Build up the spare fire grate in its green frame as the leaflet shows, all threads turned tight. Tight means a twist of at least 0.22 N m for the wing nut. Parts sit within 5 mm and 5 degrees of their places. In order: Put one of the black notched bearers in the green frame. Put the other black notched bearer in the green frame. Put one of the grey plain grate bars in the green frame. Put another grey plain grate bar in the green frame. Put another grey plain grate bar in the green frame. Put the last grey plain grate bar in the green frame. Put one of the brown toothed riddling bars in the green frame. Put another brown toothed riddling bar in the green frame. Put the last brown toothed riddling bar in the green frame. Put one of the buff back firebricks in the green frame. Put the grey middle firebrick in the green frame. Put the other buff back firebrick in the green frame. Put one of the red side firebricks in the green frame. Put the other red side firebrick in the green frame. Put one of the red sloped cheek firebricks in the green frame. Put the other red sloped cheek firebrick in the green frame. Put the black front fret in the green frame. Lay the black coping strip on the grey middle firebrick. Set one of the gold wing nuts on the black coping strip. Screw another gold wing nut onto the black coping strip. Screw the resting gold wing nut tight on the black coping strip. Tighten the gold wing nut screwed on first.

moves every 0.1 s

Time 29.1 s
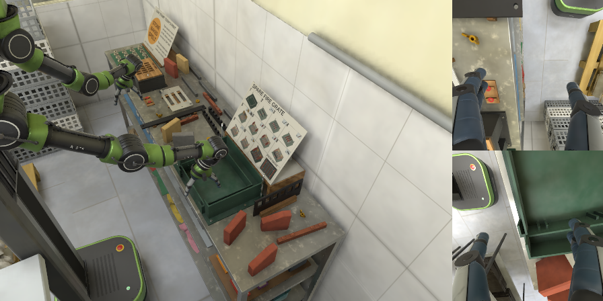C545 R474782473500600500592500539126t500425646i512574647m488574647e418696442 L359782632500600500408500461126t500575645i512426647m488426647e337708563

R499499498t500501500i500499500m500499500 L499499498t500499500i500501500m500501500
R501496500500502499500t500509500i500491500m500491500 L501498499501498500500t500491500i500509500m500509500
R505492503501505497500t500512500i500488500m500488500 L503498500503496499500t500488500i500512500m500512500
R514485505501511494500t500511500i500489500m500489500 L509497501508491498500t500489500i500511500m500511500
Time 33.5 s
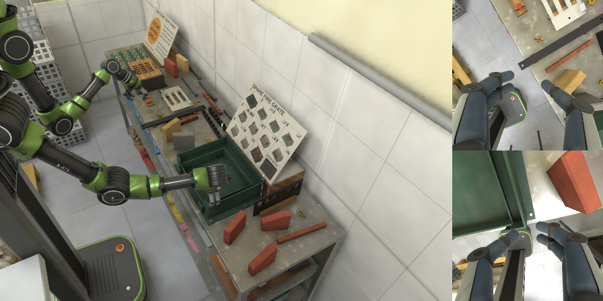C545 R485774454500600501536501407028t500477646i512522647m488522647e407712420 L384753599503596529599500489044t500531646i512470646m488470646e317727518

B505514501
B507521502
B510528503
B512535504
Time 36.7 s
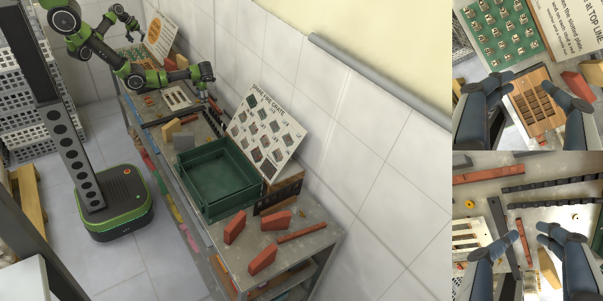C545 R465774625500600501545501410028t500477646i512522647m488522647e390712583 L350753759500596529600500499044t500531646i512470646m488470646e291727672

hold
hold
hold
hold
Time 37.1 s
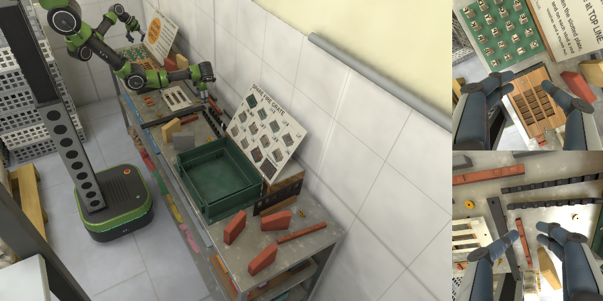C545 R465774625500600500545500411028t500477646i512522647m488522647e390712583 L350753759500596529600500499044t500531646i512470646m488470646e291727672

hold
hold
hold
hold
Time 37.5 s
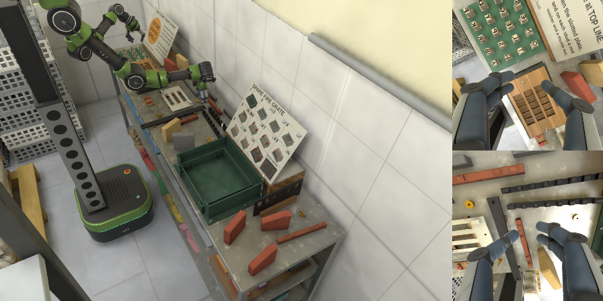C545 R465774625500600501545501411028t500477646i512522647m488522647e390712583 L350753759500596529600500499044t500531646i512470646m488470646e291727672

hold
R500499498500504500500
R502500496500510500500
R505500493500519500500
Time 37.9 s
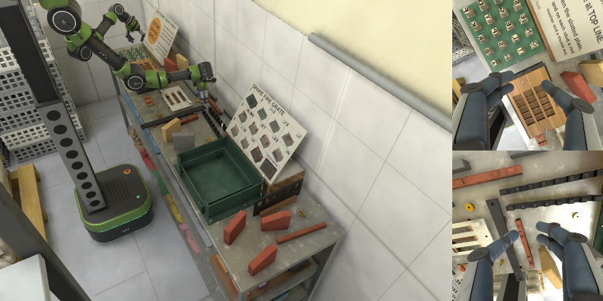C545 R465774625500600500539500408028t500477646i512522647m488522647e390712583 L350753759500596529600500499044t500531646i512470646m488470646e291727672

R507501490500527500500
R509502488500534500500
R510503487501537500500
R511504487501538499500
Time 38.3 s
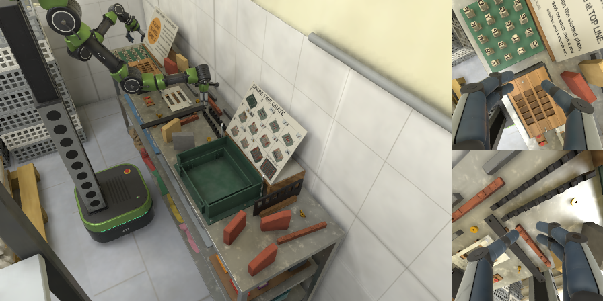C545 R469775621499600501500501400028t500477646i512522647m488522647e386714581 L350753759500596529600500499044t500531646i512470646m488470646e291727672

R510505487501538499500
R510506487500538499500
R510507487500538499500
R511508487500538499500
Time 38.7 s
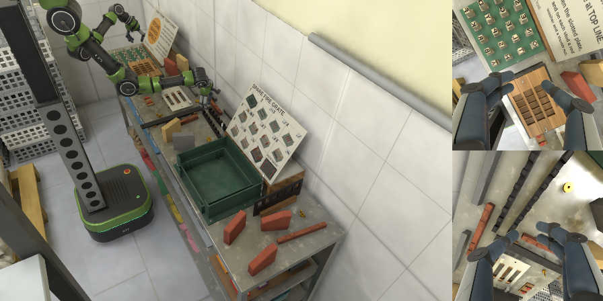C545 R472777617500600501461501408028t500477646i512522647m488522647e382717579 L350753759500596529600500499044t500531646i512470646m488470646e291727672

R511511487500538499500
R511513488500538499500
R510517488500537499500
R509523489500534499500
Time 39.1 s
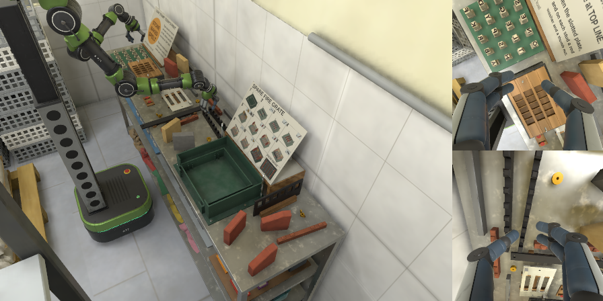C545 R477782612501600501421501438028t500477646i512522647m488522647e379718578 L350753759500596529600500499044t500531646i512470646m488470646e291727672

R507527490500528499500
R504528494500519499500
R502524496500511499500
R500518498
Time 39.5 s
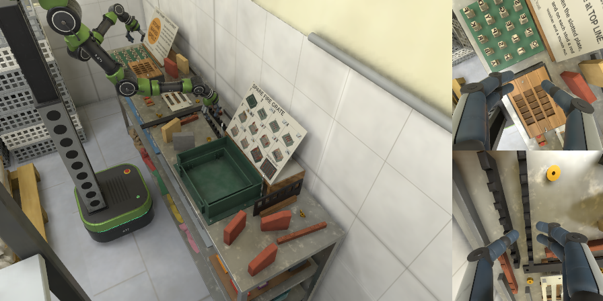C545 R479792610501600501410502457028t500477646i512522647m488522647e380718579 L350753759500596529600500499044t500531646i512470646m488470646e291727672

R500511499
R499505500
R499502500
hold
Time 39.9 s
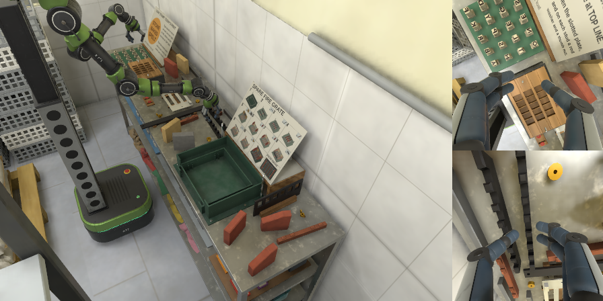C545 R479794610502600501409502458028t500477646i512522647m488522647e381717579 L350753759500596529600500499044t500531646i512470646m488470646e291727672

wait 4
R499503500
R499508500
R499516500
R499521500
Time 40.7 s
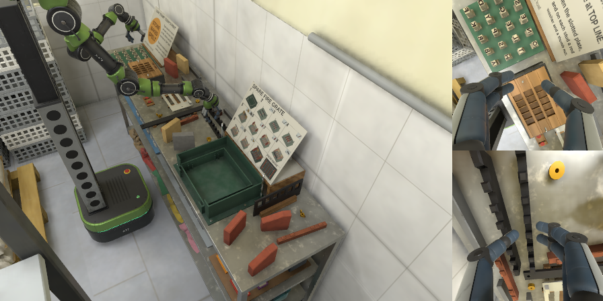C545 R479797610502600501409502458028t500477646i512522647m488522647e382717580 L350753759500596529600500499044t500531646i512470646m488470646e291727672

R499524500
R499522500t500503500i500497500m500497500
R499517500t500504499i500497499m500497499
R498511499t500503500i500497500m500497500
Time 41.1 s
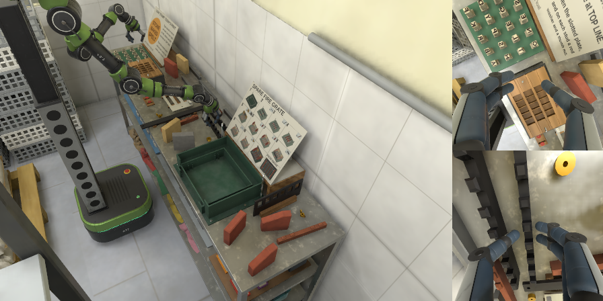C545 R479805611502600501409502458024t500479645i512520647m488520647e385715581 L350753759500596529600500499044t500531646i512470646m488470646e291727672

R499505499t500504499i500496499m500496499
Rt500499500i500501500m500501500
Rt500499500i500500501m500500501
Rt500503501i500497501m500497501
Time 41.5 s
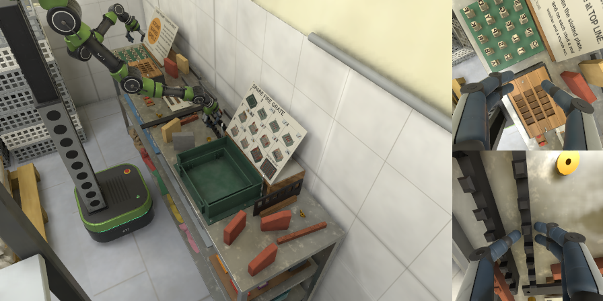C545 R479806610502600501409502458022t500480645i512519647m488519647e386715581 L350753759500596529600500499044t500531646i512470646m488470646e291727672

hold
Ri500494499m500494499
Rt500506500i500494500m500494500
Rt500506500i500494500m500494500
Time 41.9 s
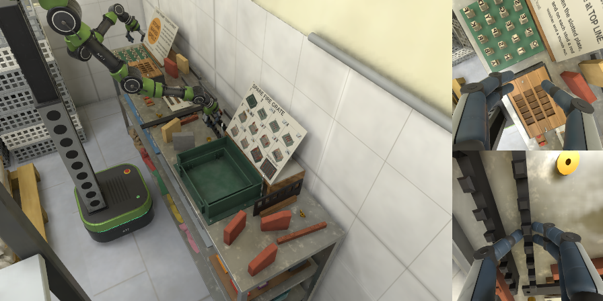C545 R479806610502600501409502458012t500485646i512514647m488514647e386715581 L350753759500596529600500499044t500531646i512470646m488470646e291727672

R499499500t500506500i500499500m500499500
Rt500508496i500493497m500493497
Rt500516491i500487493m500486493
Rt500522487i500481491m500481491
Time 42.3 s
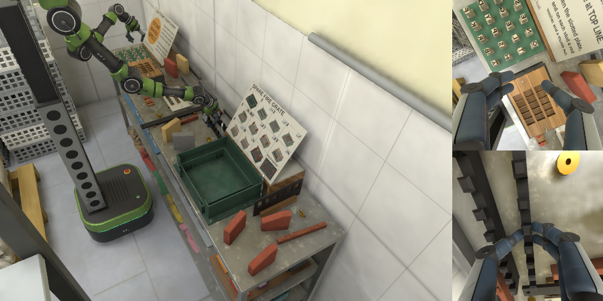C545 R479806610502600501409502458009t500487645i512513647m488513647e386715581 L350753759500596529600500499044t500531646i512470646m488470646e291727672

hold
Rt500521489
hold
hold
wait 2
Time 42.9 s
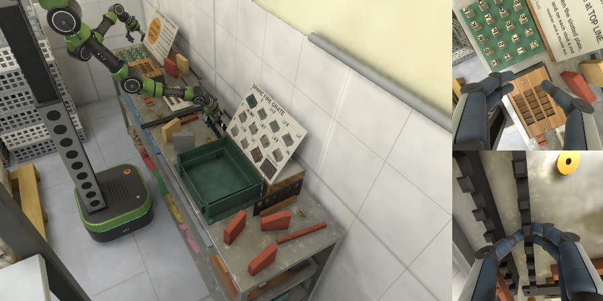C545 R479806610502600501409502458008t500488645i512513646m488513647e386715581 L350753759500596529600500499044t500531646i512470646m488470646e291727672

R500498501
hold
hold
hold
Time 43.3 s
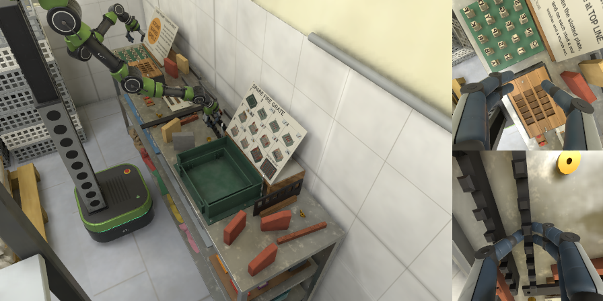C545 R479806611502600501409502458008t500488645i512513646m488513647e386714581 L350753759500596529600500499044t500531646i512470646m488470646e291727672

R499493500 L499492500
R499487500 L499482500
R499477500 L499464500
R500466499 L498450499500500499500
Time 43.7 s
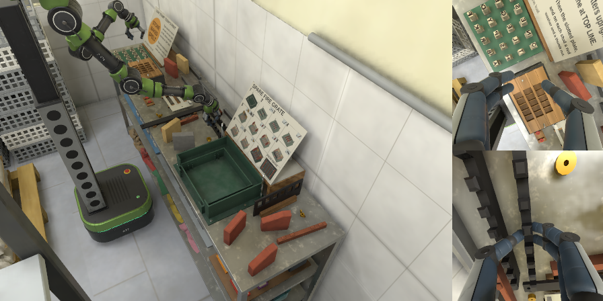C545 R479803611502600501409502458008t500488645i512513647m488513647e385715581 L351746759500596529600500499044t500531646i512470646m488470646e292727674

R499456499 L497438499
R499453498 L497434499501499498500
R500453498 L498432500501499498500
R500456497 L498432500502499497500
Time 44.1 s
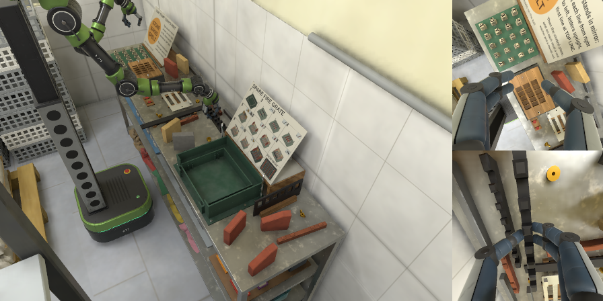C545 R479788610502600501409502458008t500488645i512513647m488513647e380718579 L350723759502595530600498499044t500531646i512470646m488470646e297725682

R500456497 L498432500502499496500
R500457496 L498433499503498495500
R500456495 L498439499503498494500
R500456494 L498449498504498494500
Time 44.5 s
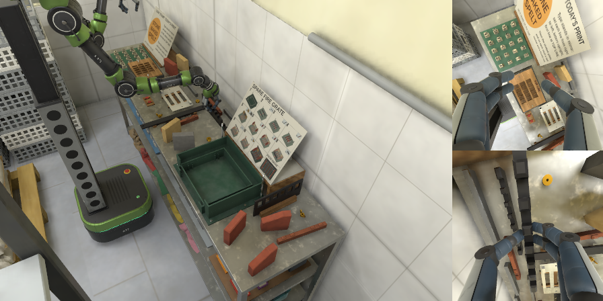C545 R480777609502600501409502458008t500488645i512513647m488513647e378719578 L350703759506594533600493501044t500531646i512470646m488470646e304721695

R500456493 L497467499503499495500
R500456492t500520490m500481491 L498484499503499496500
R501456491500500501500
R501456491
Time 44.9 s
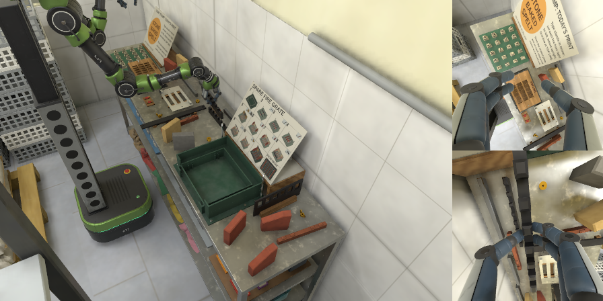C545 R480761606502600501409502458008t500488645i512513647m488513647e379718578 L350695759511592537599488502044t500531646i512470646m488470646e305719699

R501457491 L498500499
R501457490
R502456488
R502456487
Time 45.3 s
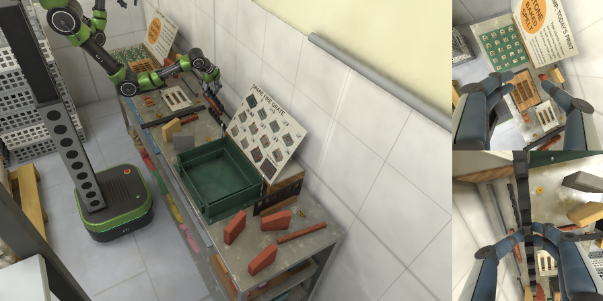C545 R481747603501600501409502458008t500488645i512513647m488513647e383717577 L350695759511592537599488502044t500531646i512470646m488470646e305719698

R502456486
R502456486500500501500
R502456484
R502456483
